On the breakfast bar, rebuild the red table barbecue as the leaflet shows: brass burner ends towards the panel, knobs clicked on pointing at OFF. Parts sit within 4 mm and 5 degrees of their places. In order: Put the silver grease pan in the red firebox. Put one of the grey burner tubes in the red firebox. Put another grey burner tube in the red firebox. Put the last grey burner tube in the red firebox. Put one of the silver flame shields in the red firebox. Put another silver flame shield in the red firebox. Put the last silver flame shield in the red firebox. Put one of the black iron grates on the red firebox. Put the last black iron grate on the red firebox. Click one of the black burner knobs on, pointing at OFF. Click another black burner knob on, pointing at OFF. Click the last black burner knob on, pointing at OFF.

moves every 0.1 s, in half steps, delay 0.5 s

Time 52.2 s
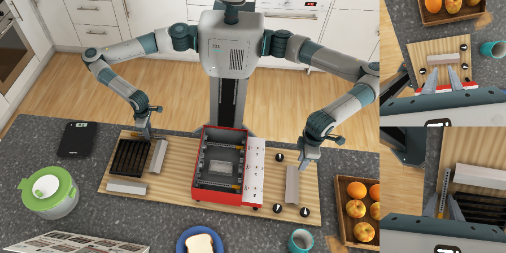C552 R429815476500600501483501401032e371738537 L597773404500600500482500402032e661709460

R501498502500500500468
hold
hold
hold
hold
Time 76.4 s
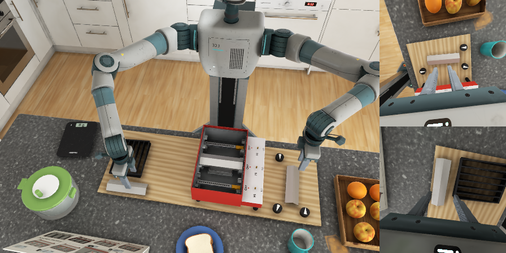C552 R417800407501600500515500599072e401708487 L597773404500600500482500402032e661708460

hold
hold
R503498501
hold
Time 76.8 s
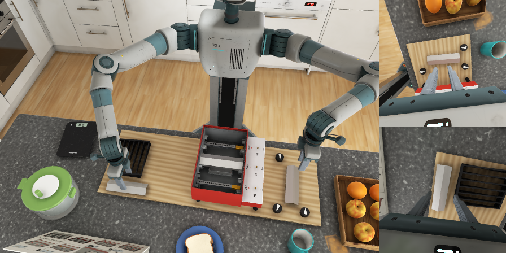C552 R413802406501600500515500599072e400710488 L597773404500600500482500402032e661708460

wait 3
R495516498
R489534496
R488556495
R492568497e515540477
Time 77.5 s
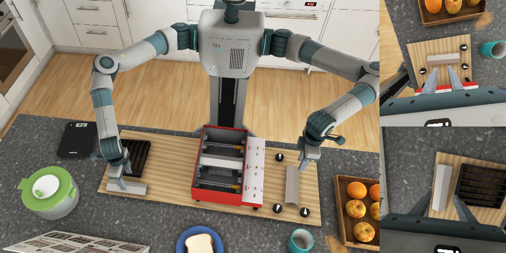C552 R413802406500600500515500599072e401710487 L597773404500600500482500402032e661708460

R496566500
R499556503
R501534502
hold
R499504503
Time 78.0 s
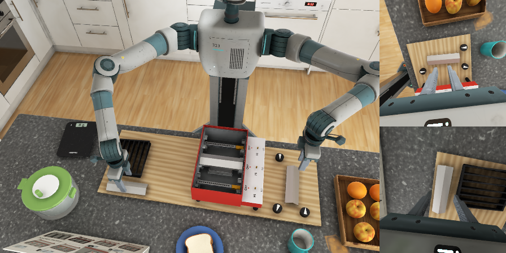C552 R412806405501600500515500599072e401712486 L597773404500600500482500402032e661708460

hold
hold
hold
hold
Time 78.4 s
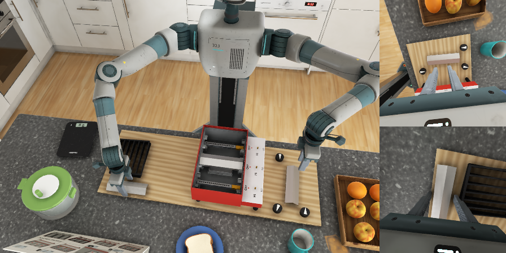C552 R412815405501600500515500599072e402717484 L597774404500600500482500402032e661708460

R501498502500500500479
hold
hold
hold
hold
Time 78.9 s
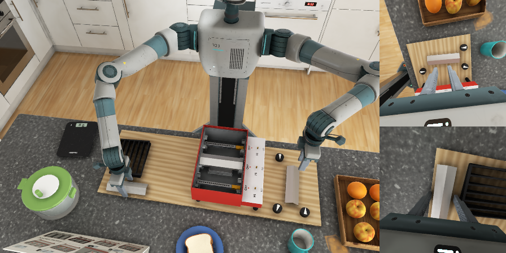C552 R411816405500600500515500599072e402717484 L597773404500600500482500402032e661708460

R502498504500500500493
R502498504500500500504
hold
R499498503
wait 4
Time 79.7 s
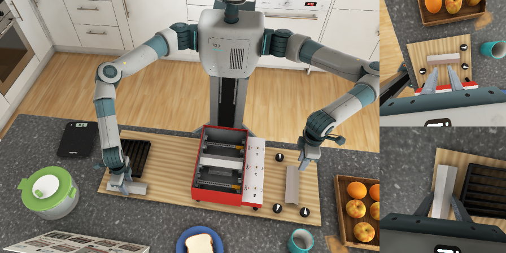C552 R412816405500600500515500599056e402717484 L597773404500600500482500402032e661708460

R507474505
R515446508
R537416515
R556396523
R579390532
R593392538
R606400541
R611406543502502499500
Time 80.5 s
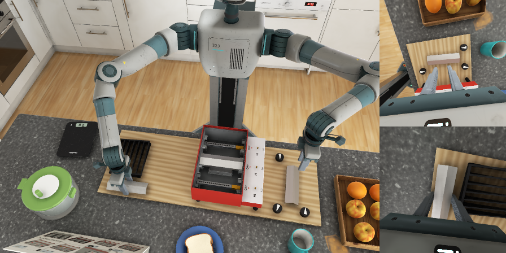C552 R412814405500600500515500599056e402716485 L597774404500600500482500402032e661708460

R618414544
R622418546e533438495
R625426549e538438492
R626430551
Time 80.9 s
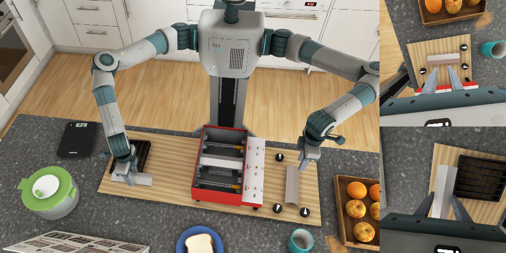C552 R422798409500600499515501599056e401705488 L597773404500600500482500402032e661708460

R629438552
R631442551
R633450552
R636456552
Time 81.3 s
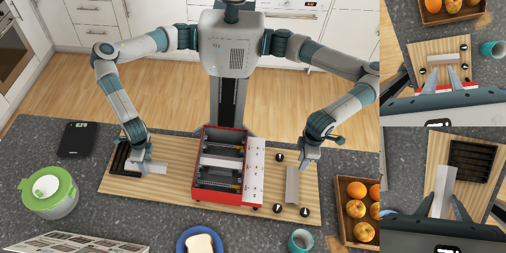C552 R440785415500600500516500599056e404695489 L597774404500600500482500402032e661708460

R637462554
R637470554
R637478554500502500500e585460468
R639488553e590466466
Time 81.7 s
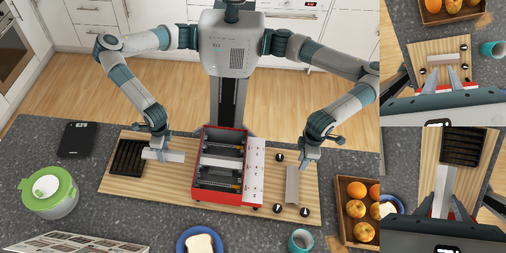C552 R460775422500600500516500599056e410685488 L597773404500600500482500402032e661708460

R640498555e598472464
R638508556e599482461
R632520552e599490461
R621530549
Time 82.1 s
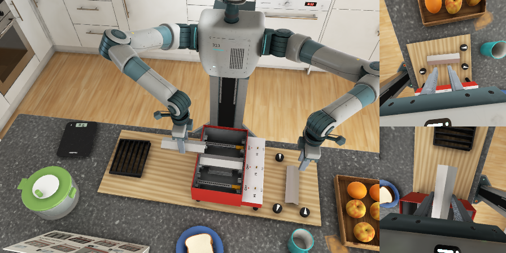C552 R481769430500600500516500599056e420678485 L597774404500600500482500402032e661708460

R601534541
R577532533e576496477
R549522522e555492488
Re534492496
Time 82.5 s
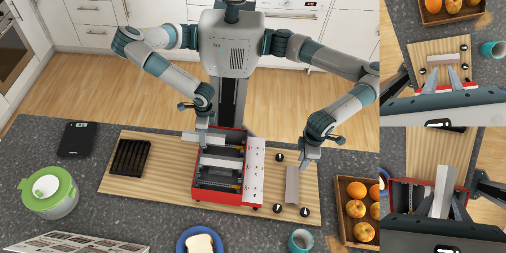C552 R503768437499600500517500599056e435672480 L597774404500600500482500402032e661708460

hold
hold
hold
hold
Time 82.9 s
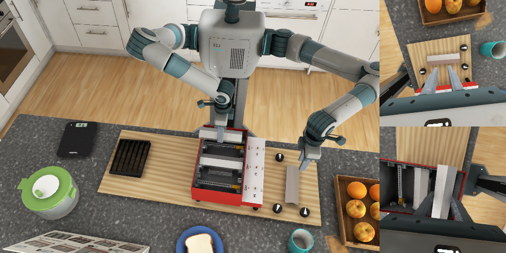C552 R520773444499600500517500599056e449671475 L597774404500600500482500402032e661708460

hold
hold
R497498504
R496498504
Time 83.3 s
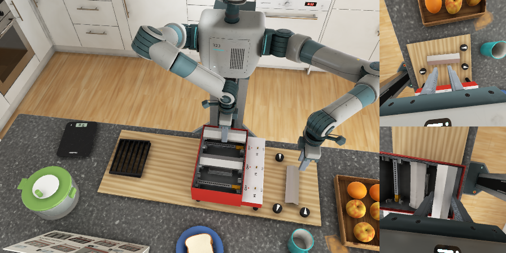C552 R523775445500600500517500599056e453670475 L597774404500600500482500402032e661708460

hold
hold
hold
hold
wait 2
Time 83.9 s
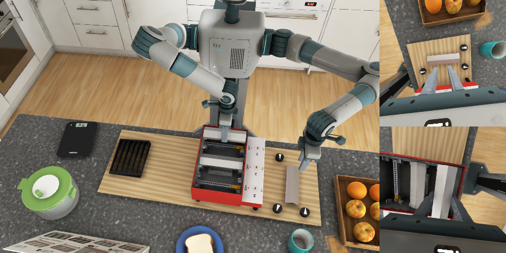C552 R523775445500600500517500599056e453670475 L597774404500600500482500402032e661708460

hold
R497506499502502499500
R497514499504502498500
R497526499508502498500
R498534501513500498500
R497540504514500497500
R498542505514500497500
R498540505510500497500
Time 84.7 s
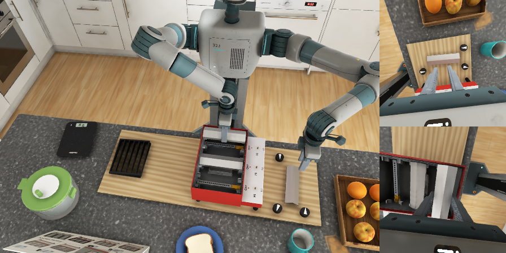C552 R523775445500600500517500599056e453670475 L597774404500600500482500402032e661708460

R499534503
R499528503
R499522503
R497516499
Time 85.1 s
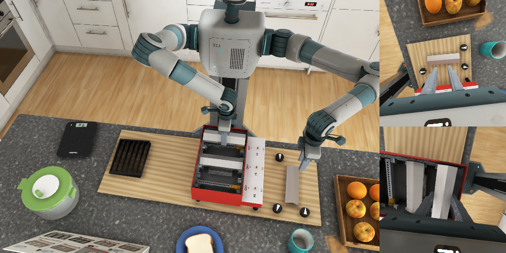C552 R523781445501600507517493598056e452675472 L597774404500600500482500402032e661708460

R497508495
R497506495496500500500
R497504499489500501500
R499506503486500503500e528466511
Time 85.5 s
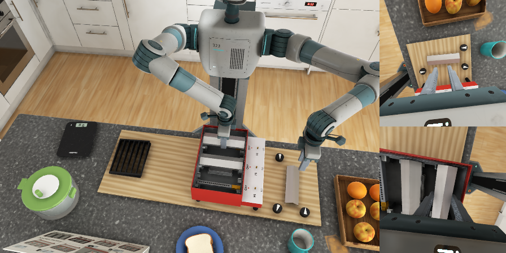C552 R523786445502599510518490598056e452680469 L597774404500600500482500402032e661708460

R497506504484502504500e542450517
R497506504487502502500e547450519
R497504504490500503500
R497502504e525476510
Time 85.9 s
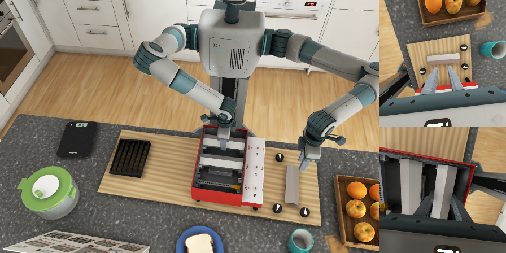C552 R523788444502600510517490598056e453682468 L597774404500600500482500402032e661708460

Re514490502
hold
hold
R497498504
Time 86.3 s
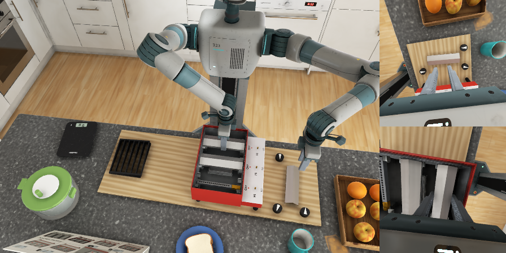C552 R523790444500600502518498598056e457675470 L597774404500600500482500402032e661708460

hold
R497498504500500500516 L499500503500496500540
L499512503500474500500
R497494504 L499528503500446500500
